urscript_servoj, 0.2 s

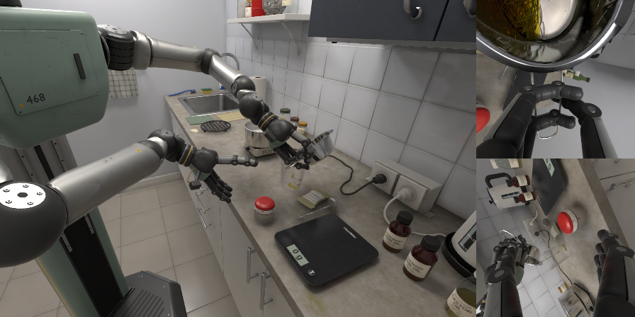R joints 65 9 -104 109 5 -80 -81, 509 167 131, 80 33 -50, -53 -1 -85, 126, tips 0 -75 145, 23 74 147, 0 74 147, -23 74 147. L joints 68 65 -84 110 -18 -29 -86, 687 245 187, 81 -27 -51, 50 -11 86, 0, tips 0 0 137, 23 22 112, 0 -16 148, -23 21 110. Torso joints 859. Camera 715 -355 512, -32 81 -48, 93 37 -1
servoj([1.1290, 0.1596, -1.8219, 1.9005, 0.0842, -1.3913, -1.4071]) # right
rq_move(0) # right
set_thumb([0.000, -0.075, 0.145]) # right
set_index([0.023, 0.074, 0.147]) # right
set_middle([0.000, 0.074, 0.147]) # right
set_ring([-0.023, 0.074, 0.147]) # right
servoj([1.1826, 1.1278, -1.4633, 1.9183, -0.3109, -0.4992, -1.5078]) # left
rq_move(255) # left
set_thumb([0.000, 0.000, 0.137]) # left
set_index([0.023, 0.022, 0.112]) # left
set_middle([0.000, -0.016, 0.148]) # left
set_ring([-0.023, 0.021, 0.110]) # left
set_torso([0.859])

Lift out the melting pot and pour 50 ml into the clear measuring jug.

servoj([1.1296, 0.1594, -1.8228, 1.9009, 0.0847, -1.3919, -1.4067]) # right
servoj([1.1788, 1.1316, -1.4655, 1.9263, -0.2925, -0.5100, -1.5259]) # left
set_thumb([0.000, -0.010, 0.129]) # left
set_index([0.023, 0.023, 0.111]) # left
set_middle([0.000, -0.009, 0.146]) # left
set_ring([-0.023, 0.016, 0.117]) # left
